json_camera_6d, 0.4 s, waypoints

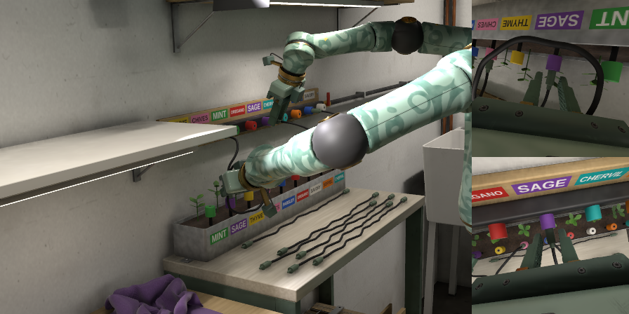R 108 -103 1632, -25 79 56, 55 -36 75, 28. L -11 81 1456, -37 29 88, -90 13 -42, 28. Base. Camera 1362, -4 -98 -20
{"right": {"position": [0.108, -0.103, 1.632], "rotation": [-0.797, -0.496, 0.343, 0.550, -0.364, 0.752], "gripper": 0.028}, "left": {"position": [-0.011, 0.081, 1.456], "rotation": [0.236, 0.947, -0.218, -0.899, 0.128, -0.418], "gripper": 0.028}, "base": [0.000, 0.000, 0.000]}

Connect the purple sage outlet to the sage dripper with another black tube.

{"right": {"position": [0.127, -0.126, 1.616], "rotation": [-0.776, -0.507, 0.374, 0.581, -0.346, 0.737], "gripper": 0.020}, "left": {"position": [0.007, 0.056, 1.425], "rotation": [0.228, 0.947, -0.225, -0.904, 0.120, -0.411], "gripper": 0.021}, "base": [0.000, 0.000, 0.000]}
